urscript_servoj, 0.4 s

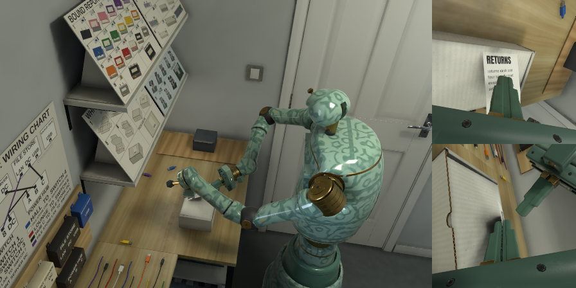R joints 74 35 -108 109 -15 -49 38, 522 -15 128, 74 59 -32, 38 2 92, 0. L joints 54 -3 -17 66 81 -118 68, 589 24 142, 4 -54 -84, 4 -84 54, 0. Torso joints 317. Base. Camera 289 1261 1375, 13 -78 -61, -98 -20 5
servoj([1.2885, 0.6037, -1.8935, 1.8982, -0.2552, -0.8552, 0.6716]) # right
rq_move(254) # right
servoj([0.9387, -0.0497, -0.3000, 1.1603, 1.4185, -2.0671, 1.1950]) # left
rq_move(255) # left
set_torso([0.317])
set_base([0.000, 0.000, 0.0000])

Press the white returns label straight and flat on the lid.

servoj([1.2449, 0.5887, -1.9160, 1.8622, -0.3147, -0.8582, 0.7147]) # right
rq_move(255) # right
servoj([0.9616, -0.0918, -0.3176, 1.0081, 1.3056, -1.8997, 1.0621]) # left
set_base([0.000, 0.000, 0.0002])
